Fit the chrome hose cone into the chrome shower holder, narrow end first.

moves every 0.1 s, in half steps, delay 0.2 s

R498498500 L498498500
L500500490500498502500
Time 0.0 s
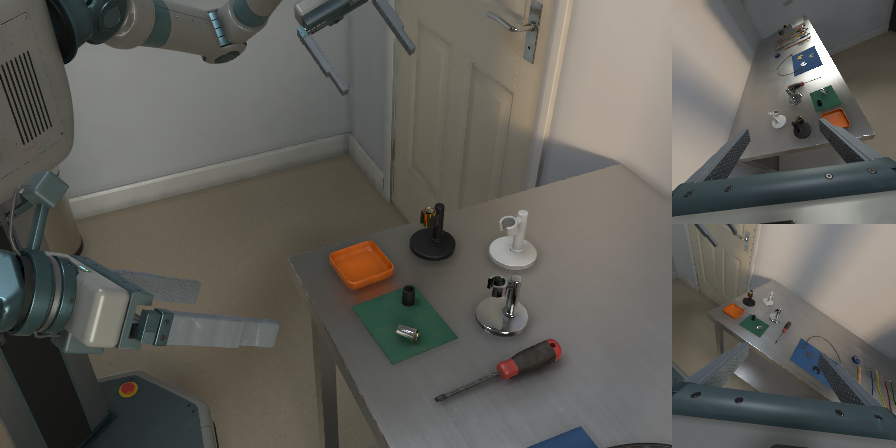C538 R469626378569558544567473431128e363645333 L514640534553557437415532458128e430658618

L502506475503498503500
L509514449506494507500
L514522427507492511500
L516524418507490513500
L515524421509492512500
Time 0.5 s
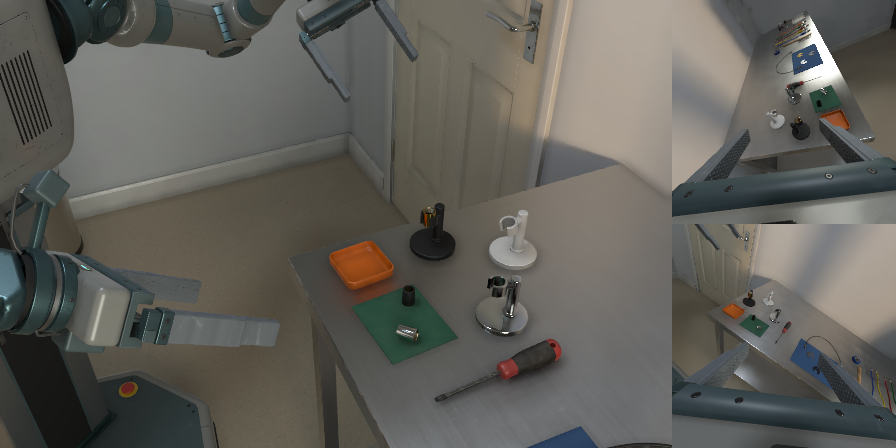C538 R470626378569558544567473431128e363645333 L516643525552562441415529455128e436652619

R496498499 L512522426509492512500
L510520434507492513500
L506516447504494509500e556380502
L506512464504494507500e543408498
L504510474503496505500e536458486
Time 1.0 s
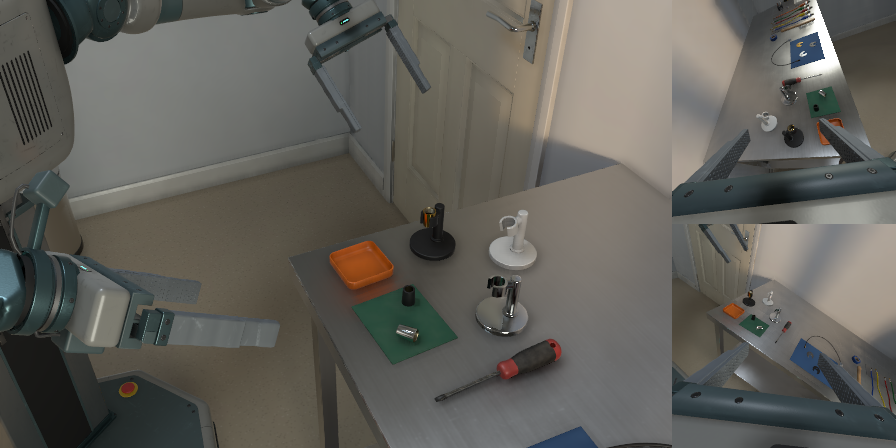C538 R469626378569558544567473431128e363645332 L519648511550570448416524452128e452627620

L505508476503496505500e537504475
L504508474501496506500e540546458
L503510470503496505500e544568449
L503510469503496505500e544576441
L506514462504496507500e551578427
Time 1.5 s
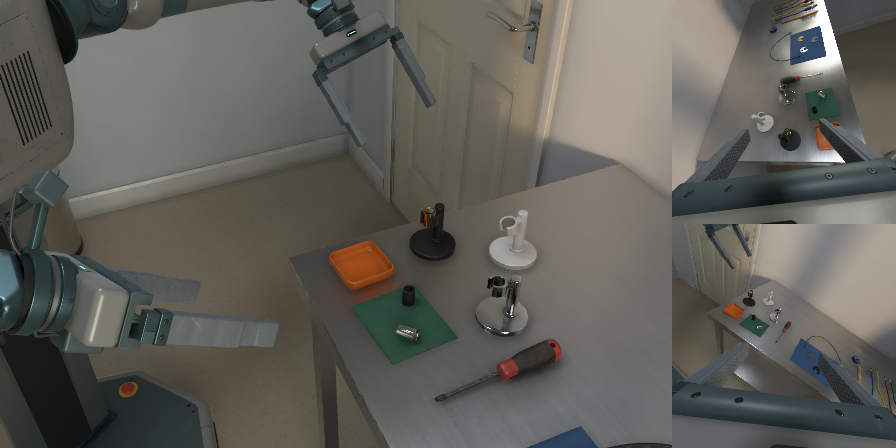C538 R469626378569558544567473431128e363645333 L521651504548573452416522450128e460627614

L509520442507492511500
L513528423510490516491
L517536404513486520500
L519542393516484523485
L518548389518482525500
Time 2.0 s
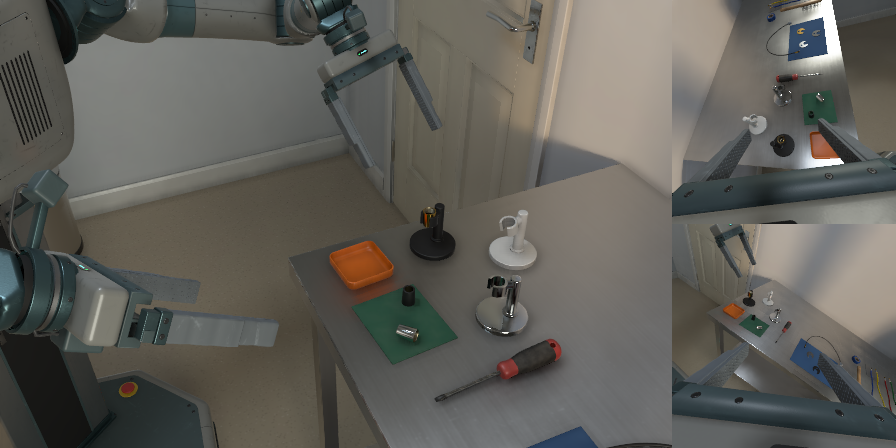C538 R469626378569558544567473431128e363645332 L523656492543580459418516446119e475643591

R496498501 L515550388518480527489e572508340
L514554392519480529500e566474360
L513556396519478529489e561450371
L513560405519478530500e550448380
L510560411519476530489e539454376
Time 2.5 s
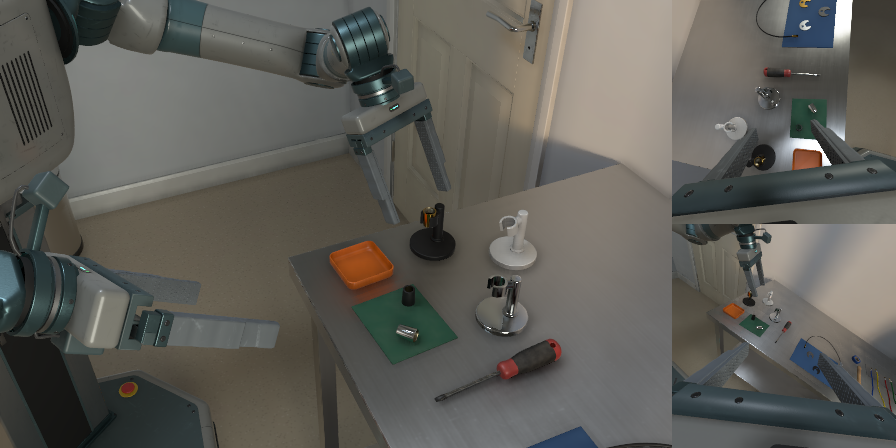C538 R469626378569558544567473431128e363645332 L527669465528594479425507435087e491643557

L506562421520478532500e530458380
L504562429520478532489e520466381
L503562442520476532500e511476385
L501560451519476530490e503478388
L497560460517476531500e498484392
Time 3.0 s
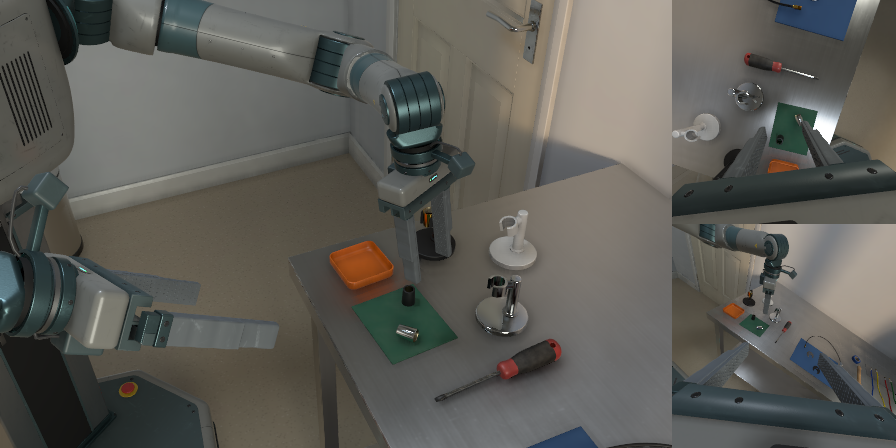C538 R469626378569558544567473431128e363645332 L529682449508600496435502424065e497634531

L495558468517478531500
L491554479517478529500
L491546488516482525500
L491540496510488516500
L492534500506492509497
